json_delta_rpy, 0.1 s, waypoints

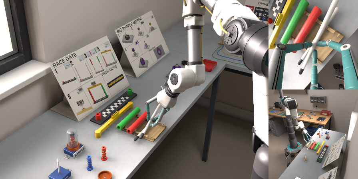R 176 -556 67, 26 -39 -88, -63 63 -46, 16, tips 0 -9 199, 12 10 200, -14 13 202. Base. Camera 631 589 957, -27 -82 -51, -95 31 1

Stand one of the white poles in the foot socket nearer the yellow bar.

{"arm": {"position": {"x": 33.4, "y": -25.7, "z": 28.4}, "rotation": {"roll": -13.0, "pitch": 4.7, "yaw": 6.8}, "grip": 0.01, "thumb": {"thumb_x": 0.0, "thumb_y": 8.1, "thumb_z": -2.7}, "index": {"index_x": -5.1, "index_y": -10.9, "index_z": -3.0}, "middle": {"middle_x": 2.9, "middle_y": -3.3, "middle_z": 0.0}}, "base": {"forward": -0.3, "left": 0.2, "turn_left": 0.1}}
